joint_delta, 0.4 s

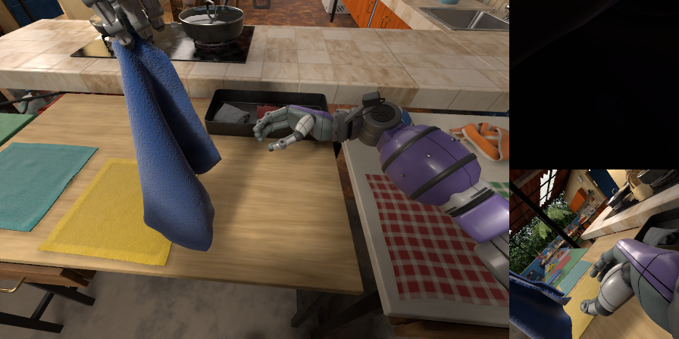R joints 70 36 -44 82 -55 56 -172, 523 -24 1001, -48 85 -23, 87 49 0, 42, tips 15 19 125, 21 75 125, 4 76 125, -13 75 122. L joints 143 35 -93 73 158 -115 -104, 418 125 1232, -7 -24 -97, 94 32 -15, 0, tips 18 -41 125, 21 -57 126, 3 -48 126, -13 -47 122. Torso joints 426. Base. Head 0 49. Camera 166 0 1306, 66 0 -75, 0 -100 0

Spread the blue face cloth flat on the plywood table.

R497489492516490483515486t501509499i500496500m500496500r500496500 Lt499476490i499514494m502507496r500500500 B500500500 E500500
